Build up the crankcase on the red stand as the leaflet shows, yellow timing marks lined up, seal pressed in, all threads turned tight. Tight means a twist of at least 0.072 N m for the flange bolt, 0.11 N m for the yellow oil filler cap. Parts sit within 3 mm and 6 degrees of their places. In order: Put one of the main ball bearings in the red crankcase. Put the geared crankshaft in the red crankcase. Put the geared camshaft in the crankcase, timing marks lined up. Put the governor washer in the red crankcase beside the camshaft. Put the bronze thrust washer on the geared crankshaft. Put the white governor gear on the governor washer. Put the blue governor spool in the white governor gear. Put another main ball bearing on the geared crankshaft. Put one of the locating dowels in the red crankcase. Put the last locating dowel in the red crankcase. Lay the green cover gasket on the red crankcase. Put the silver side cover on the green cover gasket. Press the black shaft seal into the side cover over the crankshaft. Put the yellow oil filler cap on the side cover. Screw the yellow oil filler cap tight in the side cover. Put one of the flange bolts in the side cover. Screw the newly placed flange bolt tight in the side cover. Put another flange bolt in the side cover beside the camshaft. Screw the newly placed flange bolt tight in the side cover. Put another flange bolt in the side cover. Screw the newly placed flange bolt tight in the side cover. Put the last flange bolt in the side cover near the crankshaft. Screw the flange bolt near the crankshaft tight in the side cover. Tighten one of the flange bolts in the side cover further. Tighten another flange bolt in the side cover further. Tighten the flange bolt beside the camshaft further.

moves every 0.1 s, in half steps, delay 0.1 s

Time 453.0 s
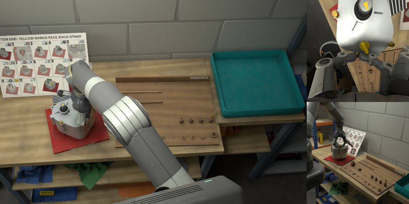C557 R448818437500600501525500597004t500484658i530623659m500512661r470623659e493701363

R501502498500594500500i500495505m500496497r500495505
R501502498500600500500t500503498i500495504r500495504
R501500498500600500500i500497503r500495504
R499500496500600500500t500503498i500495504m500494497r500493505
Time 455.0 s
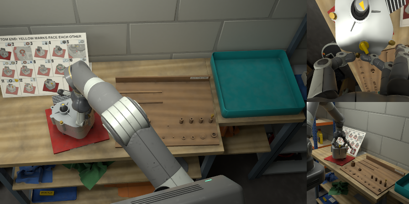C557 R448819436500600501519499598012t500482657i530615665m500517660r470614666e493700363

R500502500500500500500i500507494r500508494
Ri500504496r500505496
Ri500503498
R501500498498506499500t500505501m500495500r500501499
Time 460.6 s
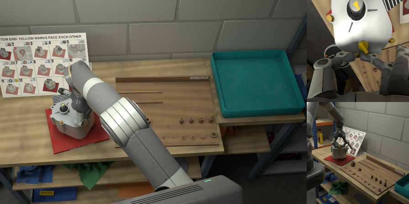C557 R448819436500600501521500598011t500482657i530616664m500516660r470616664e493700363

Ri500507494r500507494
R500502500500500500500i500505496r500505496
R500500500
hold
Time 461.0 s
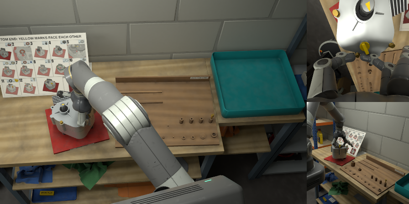C557 R448819436500600501518499598011t500482657i530624657m500516660r470624657e493700363

R500500500500506500500t500505501m500495500
R500500500500512500500
R500500500500514500500t500505500i500502498m500495500r500502498
R500500500500512500500t500499500m500498500
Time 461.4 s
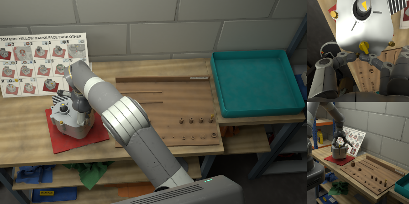C557 R448819436500600501525499597005t500485659i530623659m500513661r470623659e493700363

R502502501500530500500t500501498i500501499m500496497r500501499
R502502499500566500500t500502498i500498501m500494497r500498501
R501502498500588500500i500497503m500496497r500497503
R501500498499594502500t500503499i500497503m500495498r500497503
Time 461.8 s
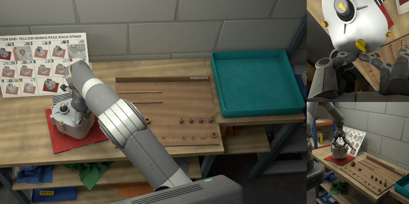C557 R448819437500600501564499577004t500485658i530618663m500512660r470618663e489702360

R501500498499596502500t500504498i500498502m500494497r500498502e469514475
R499502496500596500500i500496503m500493497r500496503
R499502496500574500500t500505497i500495503m500492496r500495503
R499502498500534500500i500495503r500495503
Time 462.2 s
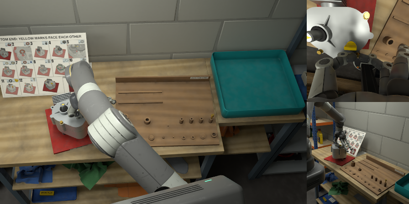C557 R449819437500600501598500519004t500485658i530614666m500512660r470614666e484704355

Ri500492505m500491495r500492505
Ri500492505r500492505
Ri500492505r500492505
R497500497500496500500t500503499i500499501m500495498r500499501
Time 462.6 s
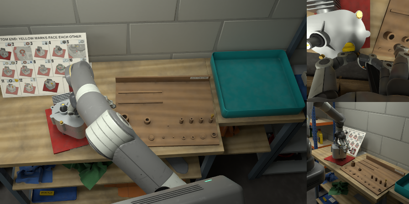C557 R449819437500600501599500516004t500485658i530605671m500512660r470605671e483705355

R497500497500490500500t500500501i500505497m500499500r500505497
R497500497500466500500t500498500m500501500
R499500498500428500500t500496500m500503500
R498500499500404500500m500503500
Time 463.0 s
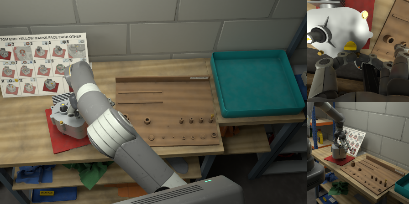C557 R448819436500600501590500543007t500484658i530609669m500514660r470609669e486703357

R499500502500398500500
R499500502500400500500
R500500500500400500500i500506495m500501500r500506495
R500498500500422500500i500510492r500510492
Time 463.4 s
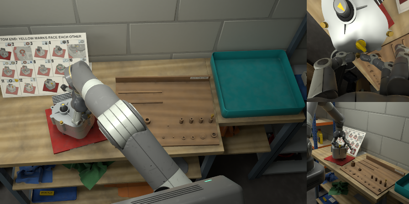C557 R448819436500600501533500594011t500482658i530611668m500516660r470611668e492701362

R500498500500464500500i500511491r500511491
R500500500i500508494r500508494
Ri500505496r500505496
Ri500504497r500503497
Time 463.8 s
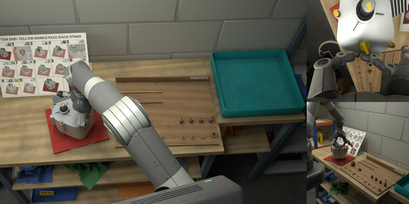C557 R448819436500600501518500598012t500481658i530622659m500516660r470622659e493700363

R500500500500504500500t500505500m500494500r500502498
R500500500500506500500
R500500500500508500500t500505500m500494500
R500500500500508500500t500504500m500499499r500501500
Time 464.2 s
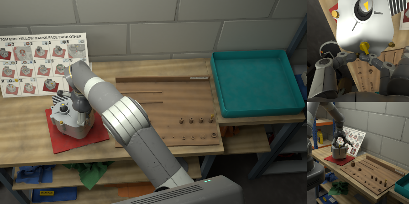C557 R448819436500600501522500598005t500485658i530625657m500513661r470624657e493700363

R502502501500530500500t500501498i500499501m500496497r500499501
R502502501500568500500t500502497i500494505m500493495r500494505
R502502499500592500500t500503497i500493506m500491496r500493506
R501502498500598500500i500492506m500493497r500492506
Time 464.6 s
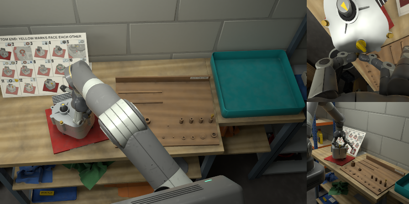C557 R448819437500600501562500578004t500485658i530620661m500512660r470620661e490702360

R499500496498598499500i500492506m500492497r500492506
R499502496500600500500t500505497i500492506m500492496r500492506
R499502496500576500500i500492505r500492505
R497502495500534500500i500492505r500492505
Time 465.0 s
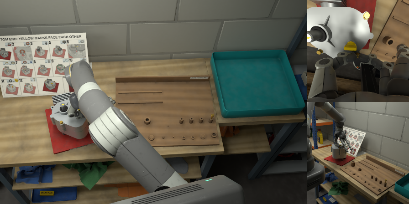C557 R449819437500600501598500520004t500485658i530611668m500512660r470610668e484704356

R497502497i500492505r500492505
Ri500492505r500492505
Ri500492505r500492504
R497500497500496500500t500502499i500498501m500495498r500498501
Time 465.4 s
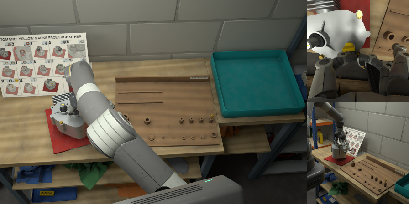C557 R449819437500600501599500516004t500485658i530601674m500512660r470600674e484704356

R497500497500490500500t500499500i500505497m500499500r500505497
R497500497500466500500t500498500m500501500
R497500497500428500500t500497500m500503500
R498500499500404500500t500497500m500503500
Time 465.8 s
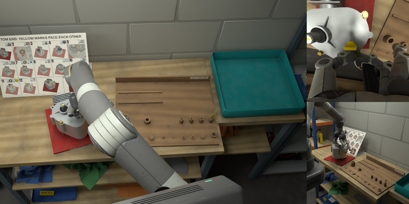C557 R448819436500600501590499543007t500483658i530605671m500514660r470605671e486703357

R500500500500398500500e523490521
R500500500500398500500i500501499r500502499
R500500500498400499500i500510493r500510494
R499500502500424500500i500514490r500513491
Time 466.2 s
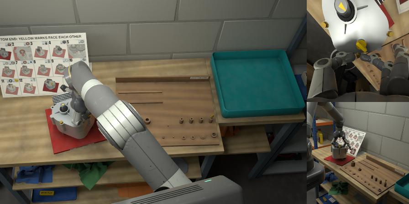C557 R448819436500600500533500594011t500482658i530608669m500516660r470608669e492701362

R499500502500464500500i500513491r500514490
Ri500509493r500510492
Ri500506495r500506495
Rr500502498
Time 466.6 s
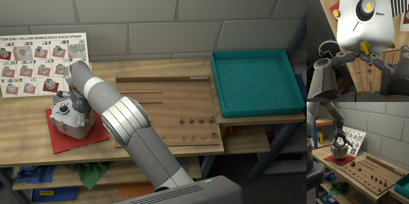C557 R448819436500600500518500598011t500482658i530622659m500516660r470622660e493701363

R502500499500502500500t500505500i500503498m500495499r500503497
R501500498500504500500
R500500500500508500500m500495500
R500500500500508500500t500504500m500501500
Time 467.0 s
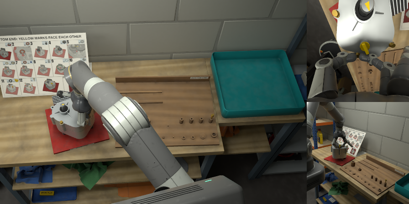C557 R448819436500600500521500598005t500485658i530625657m500513660r470621660e493701363

R500500500500530500500t500500499i500499501m500498499
R502502501500568500500t500502498i500497503m500494497r500501499
R502502501500592500500t500502497i500492507m500492496r500496503
R501502498499600502500t500502498i500491507m500494497r500495504
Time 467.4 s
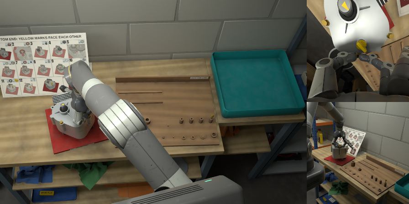C557 R448819437500600500562500579004t500485658i530622660m500512660r470618663e489702360

R501502498499600502500t500504498i500492506m500493497r500496503
R499500496500600500500i500494505r500498502
R499500496500576500500t500505498i500492505m500492497r500498501
R497502497500536500500i500492505m500491496r500498501
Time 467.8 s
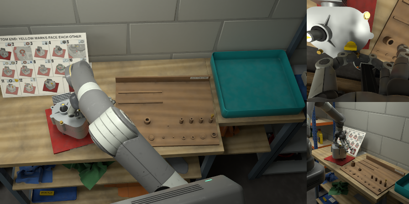C557 R449819437500600500598500520004t500485658i530612667m500513660r470611668e484704356

Ri500493505r500497502
Ri500492505r500494504
Ri500495503r500494504
R497500497500494500500t500502499i500499500m500495498r500499501
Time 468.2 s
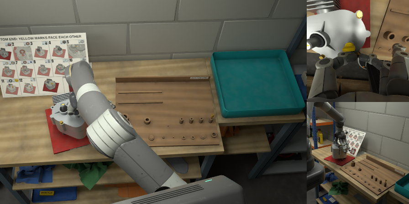C557 R449819437500600500599500515004t500486658i530602674m500513660r470606672e484704356

R497500497500488500500t500499500i500505497m500499500r500504497
R497500497500466500500t500498500i500505497m500501500r500504497
R499500498500430500500t500497500m500503500r500504497
R498502499500404500500t500496500m500503500r500505496
